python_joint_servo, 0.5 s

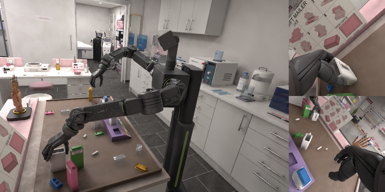R joints 126 46 -120 111 93 -46 31, 523 -120 1067, 0 0 -100, 82 57 0, 36, tips 12 15 105, 18 63 106, 4 63 106, -11 64 103, -23 65 92. L joints 102 53 -122 72 76 -42 48, 648 414 926, 0 0 -100, -96 -29 0, 59, tips 13 -7 105, 18 -80 106, 3 -78 105, -11 -79 102, -23 -77 91. Torso joints 704. Base. Camera 444 1053 1452, -21 -91 -35, -98 18 10
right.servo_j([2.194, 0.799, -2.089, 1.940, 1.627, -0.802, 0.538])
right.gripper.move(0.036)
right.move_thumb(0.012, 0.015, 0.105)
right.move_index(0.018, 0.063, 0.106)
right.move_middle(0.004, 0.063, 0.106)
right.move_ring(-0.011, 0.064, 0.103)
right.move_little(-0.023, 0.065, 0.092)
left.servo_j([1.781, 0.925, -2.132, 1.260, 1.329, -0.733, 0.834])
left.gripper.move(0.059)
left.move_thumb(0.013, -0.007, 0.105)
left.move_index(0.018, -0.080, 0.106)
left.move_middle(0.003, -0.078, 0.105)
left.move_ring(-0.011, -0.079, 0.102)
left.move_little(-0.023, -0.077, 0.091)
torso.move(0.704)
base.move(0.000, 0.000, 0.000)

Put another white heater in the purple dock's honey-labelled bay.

right.servo_j([2.195, 0.800, -2.090, 1.942, 1.626, -0.802, 0.540])
right.move_index(0.018, 0.064, 0.106)
left.servo_j([1.817, 0.937, -2.120, 1.278, 1.342, -0.772, 0.814])
left.gripper.move(0.043)
left.move_thumb(0.014, -0.025, 0.103)
left.move_index(0.018, -0.071, 0.107)
left.move_middle(0.003, -0.069, 0.105)
left.move_ring(-0.011, -0.076, 0.102)
left.move_little(-0.023, -0.076, 0.091)
